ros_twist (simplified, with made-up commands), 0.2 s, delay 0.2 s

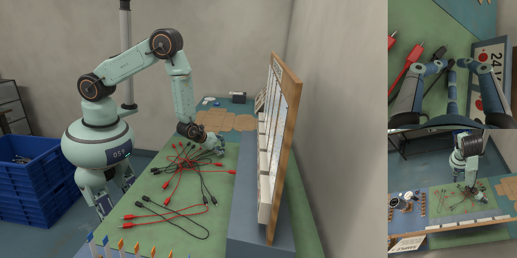R 418 328 24, 26 74 -62, 92 0 39, 22, tips 0 -19 146, 16 9 147, -16 9 147. Base. Camera 860 -543 556, -52 75 -40, 82 57 -1

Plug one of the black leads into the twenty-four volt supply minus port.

twist: {linear: {x: 0.003, y: 0.006, z: -0.011}, angular: {x: 0.00, y: 0.00, z: 0.00}}
gripper: {position: 0.011}
thumb: {thumb_x: 0.000, thumb_y: 0.012, thumb_z: 0.000}
index: {index_x: -0.013, index_y: -0.008, index_z: 0.000}
middle: {middle_x: 0.013, middle_y: -0.008, middle_z: 0.000}
cmd_vel: {linear: {x: 0.000, y: 0.000}, angular: {z: 0.00}}
